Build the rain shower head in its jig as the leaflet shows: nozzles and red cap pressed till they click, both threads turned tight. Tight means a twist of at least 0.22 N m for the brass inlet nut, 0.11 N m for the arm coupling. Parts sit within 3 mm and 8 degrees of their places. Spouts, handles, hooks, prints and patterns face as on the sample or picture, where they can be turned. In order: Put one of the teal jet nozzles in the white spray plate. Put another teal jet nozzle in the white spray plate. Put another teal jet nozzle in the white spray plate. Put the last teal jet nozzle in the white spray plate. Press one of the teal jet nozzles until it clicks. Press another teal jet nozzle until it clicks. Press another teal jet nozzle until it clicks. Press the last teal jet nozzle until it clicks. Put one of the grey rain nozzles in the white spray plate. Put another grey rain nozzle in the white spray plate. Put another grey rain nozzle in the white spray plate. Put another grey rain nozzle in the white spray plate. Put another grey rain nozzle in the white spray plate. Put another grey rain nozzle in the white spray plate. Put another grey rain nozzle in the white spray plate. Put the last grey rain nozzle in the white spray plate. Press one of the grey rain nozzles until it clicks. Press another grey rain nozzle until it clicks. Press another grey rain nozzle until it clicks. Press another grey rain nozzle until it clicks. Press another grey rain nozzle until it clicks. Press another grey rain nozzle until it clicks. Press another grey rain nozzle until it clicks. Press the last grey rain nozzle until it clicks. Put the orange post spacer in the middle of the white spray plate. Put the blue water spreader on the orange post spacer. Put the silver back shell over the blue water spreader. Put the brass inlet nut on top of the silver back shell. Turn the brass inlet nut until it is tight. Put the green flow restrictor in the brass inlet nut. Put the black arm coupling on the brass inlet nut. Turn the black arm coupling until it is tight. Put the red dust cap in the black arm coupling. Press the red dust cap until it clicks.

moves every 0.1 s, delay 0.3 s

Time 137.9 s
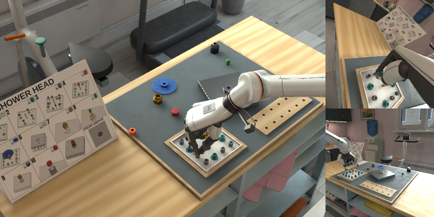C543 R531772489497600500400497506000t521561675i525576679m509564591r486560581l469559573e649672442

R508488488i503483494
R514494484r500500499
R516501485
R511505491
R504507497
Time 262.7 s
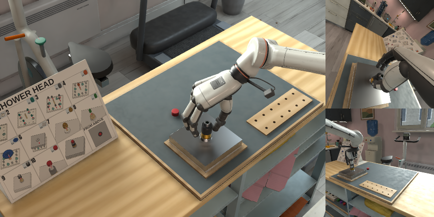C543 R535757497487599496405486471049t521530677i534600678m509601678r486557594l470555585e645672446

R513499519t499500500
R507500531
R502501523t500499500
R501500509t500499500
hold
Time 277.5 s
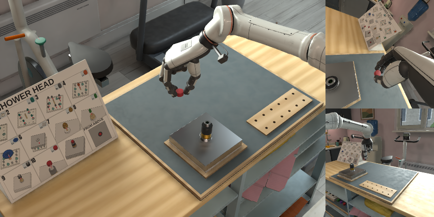C543 R517747531500600500400500505017t521548676i534587678m509586677r486560580l469560572e625679465

R527500460
R524503464
R521504470
R516505477
R510506486
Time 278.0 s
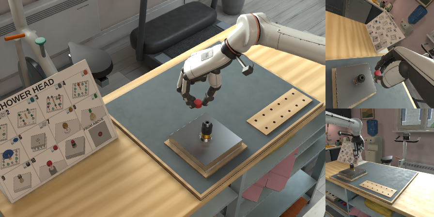C543 R531742510499600501400499506017t521548676i534587678m509586677r486560580l469560572e642673448

R505508493
R502508498
R501507500
R501505500
hold
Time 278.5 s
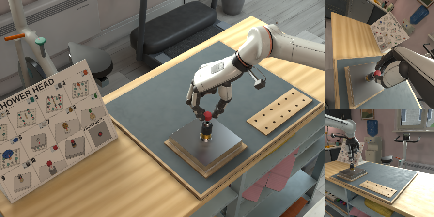C543 R537745501500600500400500505017t521548676i534587678m509586677r486560580l469560572e651672440

hold
hold
R501502500
R501504499
R501504499
R501504500t502511497i498492497r499501499
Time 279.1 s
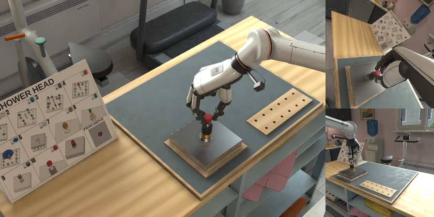C543 R537747501500600500400500505017t521548676i534587678m509586677r486560580l469560572e651672440

R501505500
R501506500
hold
hold
hold
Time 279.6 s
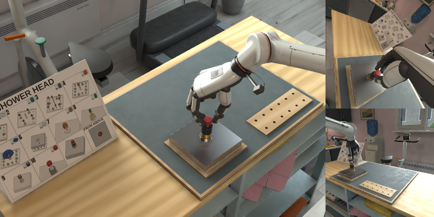C543 R537750501500600500400500505017t522548676i534586678m509586677r485561579l469560572e650672441

R500501501
R500500502
R500500500
hold
R501499498
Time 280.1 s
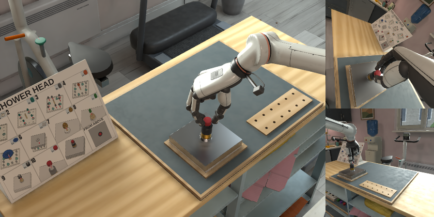C543 R537750501500600500400500505017t522548676i534586678m509585677r485561579l469560572e650672441

R502499498
R502499499
R503499501
R502499501
R501499502
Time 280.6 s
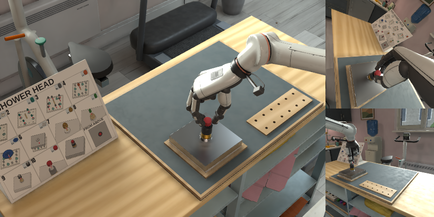C543 R538750501500600500400500505017t522548676i534586678m509585677r485561579l469560572e651672440

R500500501
R499500501
R500500500
R501500499
hold
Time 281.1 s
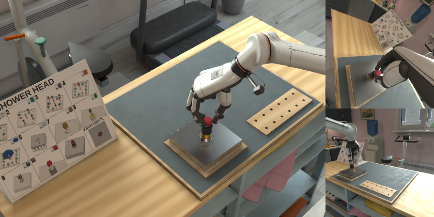C543 R538750501500600500400500505017t522548676i534586678m509585677r485561579l469560572e650672441

hold
hold
R501503500
R501507500
hold
hold
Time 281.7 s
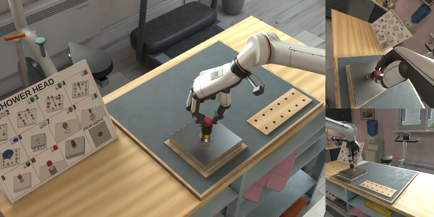C543 R537750501500600500400500505017t522548676i534586678m509585677r485561579l469560572e650672441

hold
Rt501509498i499495499m500497500
Rt500503499i500498500m500499500
Rt500499500i500501500m500501500
R501500500t500498500m500501499
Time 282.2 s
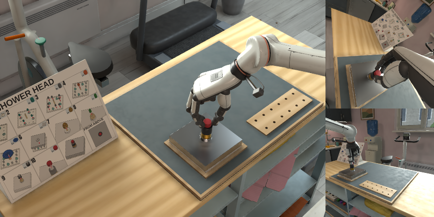C543 R537752501500600500400500505017t522548676i534586678m509585677r485561579l469560572e650672441

Rt500498500i500502499m500502499
R501499500t500498500i500502500m500502500
Rt500494500i500506500m500506500r500499502l500499502
R501497500m500506500
R501487500m500504500r500497509l501497507
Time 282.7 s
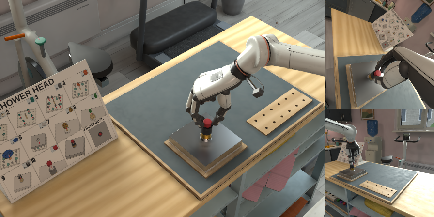C543 R538752501500600500400500505022t521545677i534588678m509588677r485561579l469560572e650672441

R501478500t500498500m500502501r500498506l502496506
R501483500l501498507
Rr500500503l500500504
Rl500501504
Rr500500503
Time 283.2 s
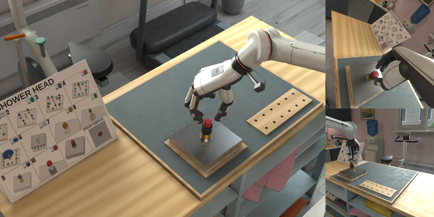C543 R538746501500600500400500505033t521539676i534594678m509594678r486558587l469556579e651672440

Rt500503500i500498500m500497500r500499505l501499503
R501498501t500505500i500496500m500495500
R502496501i500496500m500495500r500500503
R503497502t500504500i500496500m500495500
R503499503t500504500i500496500m500495500
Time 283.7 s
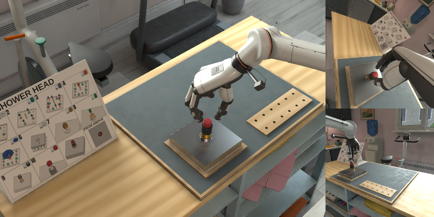C543 R538746501500600500400500505031t521540677i534593678m509593678r486557592l469556584e651672440

R503500503t500504500i500496500m500495500
R504500503t500504500i500495500m500495500
R503501503t500504500i500495500m500495500
R502503502t500504500i500495500m500495500
R501505501t500504500i500495500m500494500
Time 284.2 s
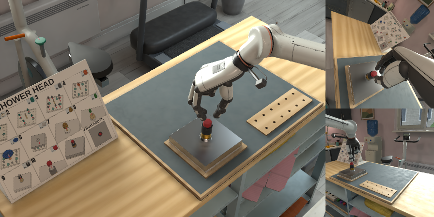C543 R539745503500600500400500505017t521547677i534586678m509585678r486557594l469555585e651672440

R501506500t500504500i500495500m500494500
R502509499t500504500i500495500m500494500
R503511499t500504500i500495500
R505515499t500504500i500496500
R506520499t500504500
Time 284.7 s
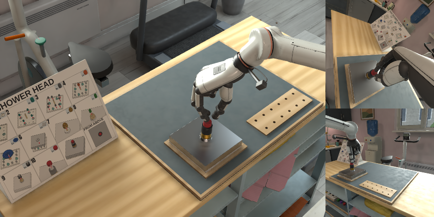C543 R539748503500600500400500505003t522553677i534578678m509576678r486557594l469555585e651672440

R506520499t500502499i499498499m500499499l501500499
Rt500506498i499495498m500497498r500500497l501501497
Rt501511496i498492498m499494497r500500496l501501496
Rt501514495i498491497m499493496r500500496l501501496
R506518499t500505498i499495498m500497498r500500496l501501496
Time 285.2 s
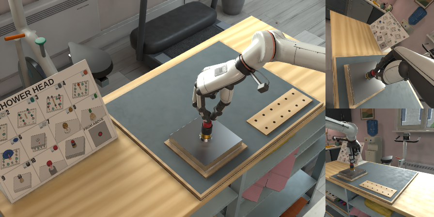C543 R539748503497600500400497506000t522558676i534576678m509573678r486557594l470555585e651672439

R504508499t499500500i500497499m500499500r500500496l501501496
R502497500r500501496l500500497
R500491500r500501497l500501497
R500487500r500502498l500500499
R501491500r500501500
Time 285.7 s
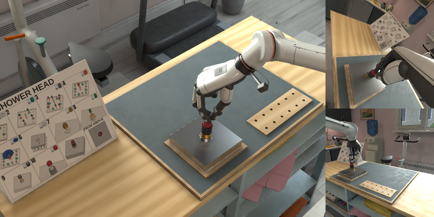C543 R539748503498600500400498506000t522560676i534575678m509573678r486557587l470557578e651672440

Rl500500501
Rt500502499
hold
R501498500t500501499i499499499m500500499
R501486500t500493501i501507501m501508501r500500502l501499502
R502473500t500479501i503521501m501525502r500498504l500500502
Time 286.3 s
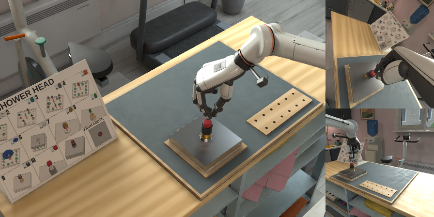C543 R539745503500600500400500505000t522559676i534573678m509572678r486559585l469557577e651672440

R507463500t500469501i502531501m500529501r500497505l500501504
R514460499t500475500i500526500m499522499r500498505l500500504
R522471498i498515499m499513499r500500503l500500502
R527486498i498505499r500501502l500499502
R523497499t500498500r500501502
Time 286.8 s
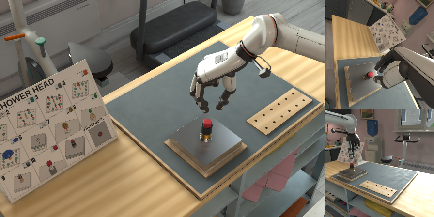C543 R540735503500600500400500505032t522540677i536592679m509594679r486557589l469557580e652672439

R515502499
R508503500l501499501
hold
Rl501499501
hold
